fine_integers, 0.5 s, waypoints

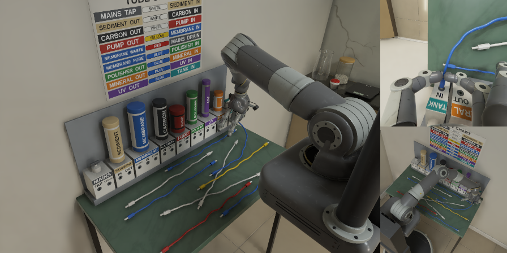R 670 -359 935, 11 -16 -98, -13 98 -17, 1, tips 0 -14 158, 30 119 161, 0 10 159, -30 120 161. Base. Camera -139 623 1715, 65 -53 -55, -63 -78 0
67022,-35886,93483,-2188,30204,-2538,108,0,-1424,15799,3034,11937,16144,0,1015,15890,-3034,11966,16118,0,0,0

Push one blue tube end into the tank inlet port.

66852,-35909,93124,-2186,30199,-2545,1045,0,-1663,15814,3034,12506,15727,0,1561,16000,-3034,12451,15676,-2,0,-2
